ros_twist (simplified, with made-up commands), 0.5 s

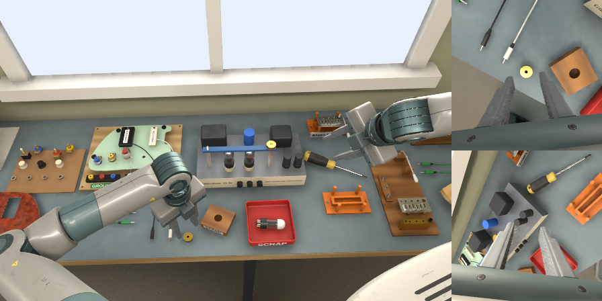R 602 -92 239, 44 28 -85, -74 -43 -52, 44. L 468 293 74, 0 0 -100, 65 -76 0, 44. Base. Camera 39 162 957, 61 2 -79, 0 -100 -3

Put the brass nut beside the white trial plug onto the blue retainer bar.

right_twist: {linear: {x: -0.015, y: -0.030, z: 0.004}, angular: {x: 0.03, y: -0.12, z: 0.05}}
right_gripper: {position: 0.044}
left_twist: {linear: {x: 0.000, y: -0.001, z: 0.000}, angular: {x: 0.00, y: 0.00, z: 0.00}}
left_gripper: {position: 0.044}
cmd_vel: {linear: {x: 0.000, y: 0.000}, angular: {z: 0.000}}
